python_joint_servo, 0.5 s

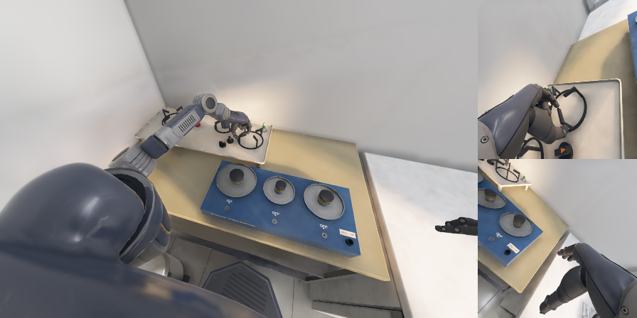R joints 86 57 -47 119 77 -103 -6, 368 -349 225, 0 0 -100, 94 34 0, 96, tips 15 -12 123, 21 106 124, 4 106 125, -13 107 122, -28 104 102. L joints 58 65 -70 74 82 -60 -31, 604 286 117, 12 -9 -99, -80 58 -15, 25, tips 15 -19 124, 15 -75 125, 6 -44 74, -10 -40 66, -21 -39 60. Torso joints 633. Base. Head 28 50. Camera 101 36 610, 56 30 -77, 47 -88 0
right.servo_j([1.503, 0.999, -0.817, 2.070, 1.352, -1.800, -0.111])
right.gripper.move(0.096)
right.move_thumb(0.015, -0.012, 0.123)
right.move_index(0.021, 0.106, 0.124)
right.move_middle(0.004, 0.106, 0.125)
right.move_ring(-0.013, 0.107, 0.122)
right.move_little(-0.028, 0.104, 0.102)
left.servo_j([1.005, 1.129, -1.215, 1.296, 1.426, -1.049, -0.543])
left.gripper.move(0.025)
left.move_thumb(0.015, -0.019, 0.124)
left.move_index(0.015, -0.075, 0.125)
left.move_middle(0.006, -0.044, 0.074)
left.move_ring(-0.010, -0.040, 0.066)
left.move_little(-0.021, -0.039, 0.060)
torso.move(0.633)
base.move(0.000, 0.000, 0.000)
head.move(0.490, 0.873)

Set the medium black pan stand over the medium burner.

left.servo_j([1.005, 1.118, -1.218, 1.294, 1.419, -1.042, -0.549])
left.gripper.move(0.006)
left.move_thumb(0.016, -0.037, 0.121)
left.move_index(0.017, -0.057, 0.122)
left.move_middle(0.006, -0.044, 0.071)
left.move_ring(-0.010, -0.040, 0.063)
left.move_little(-0.020, -0.039, 0.057)
head.move(0.487, 0.873)
